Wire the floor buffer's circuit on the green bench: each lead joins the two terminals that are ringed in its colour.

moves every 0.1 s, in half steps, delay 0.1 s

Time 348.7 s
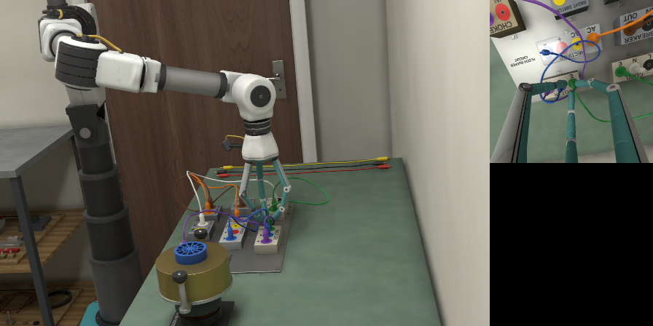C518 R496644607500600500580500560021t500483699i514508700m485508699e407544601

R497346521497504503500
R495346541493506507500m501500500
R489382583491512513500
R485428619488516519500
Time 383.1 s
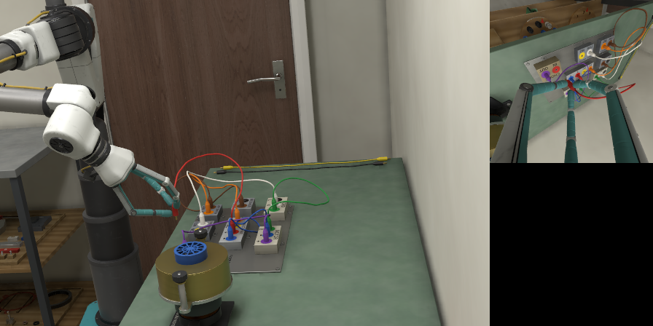C518 R445629592556575535557434548012t500484700i509505698m491505698e325550609

R525554499e538520483
R520526502
hold
hold
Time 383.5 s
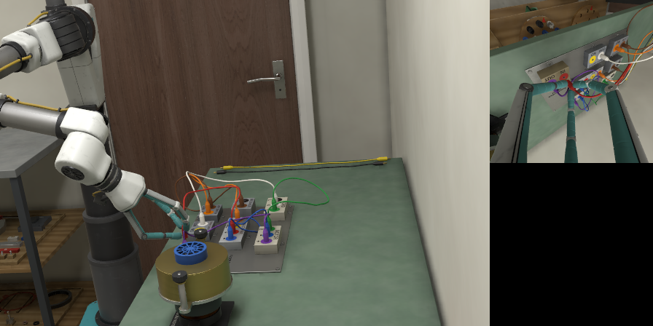C518 R449641591557574536557433548012t500484700i509505698m491505698e331553606

hold
hold
R500502503501500501500
R501508501503500503500
R503510503
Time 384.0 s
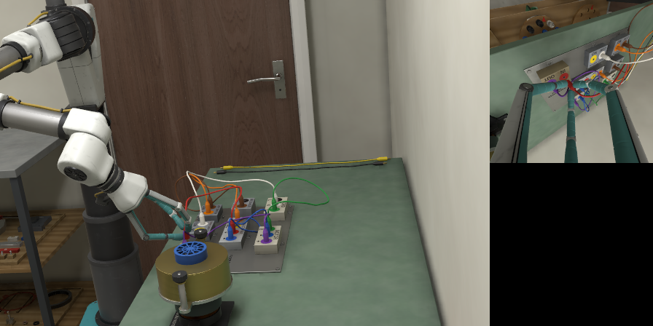C518 R449641591556574536557434548012t500484700i509505698m491505698e331553606

R506508503
R504506504501500501500
R504504504
R503504503
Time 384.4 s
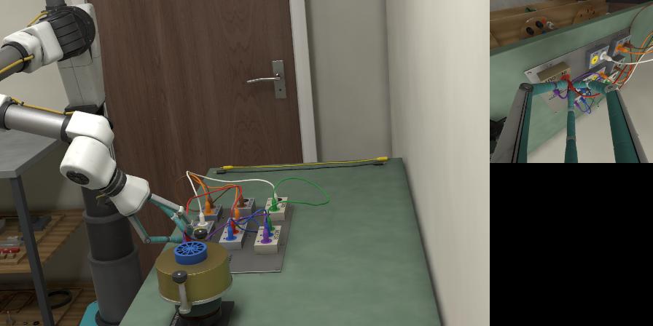C518 R450643591555575537558434547012t500484700i509505698m491505698e333553605

R500506503
R499506501
R499506501
R499504501
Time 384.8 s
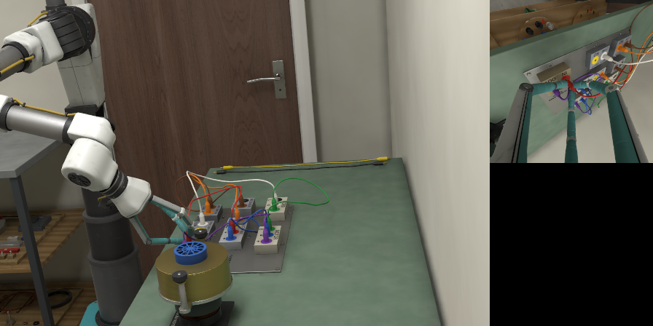C518 R450644591555575537558433547013t500484700i509506698m490506699e334553605

hold
hold
hold
R500500503
R502500504500498500500
